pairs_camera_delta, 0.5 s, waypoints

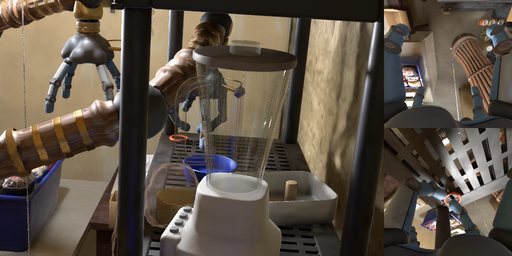R 2 8 1484, -21 93 31, -96 -14 -22, 17, tips 0 -18 163, 146 0 158, 0 18 163, -146 0 157. L -274 -70 1482, -6 96 29, 67 25 -70, 195, tips 0 110 179, 110 0 179, 0 -110 179, -110 0 179. Camera 462, 6 -96 -29

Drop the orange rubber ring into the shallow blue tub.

R: position x=-13 y=+22 z=+15 rotation rx=-1.7 ry=+0.5 rz=+2.2 grip=+1 thumb thumb_x=+0 thumb_y=+0 thumb_z=+0 index index_x=+0 index_y=+0 index_z=+0 middle middle_x=+0 middle_y=+0 middle_z=+0 ring ring_x=+0 ring_y=+0 ring_z=+0 | L: position x=+0 y=+0 z=-1 rotation rx=+0.0 ry=+0.1 rz=-0.1
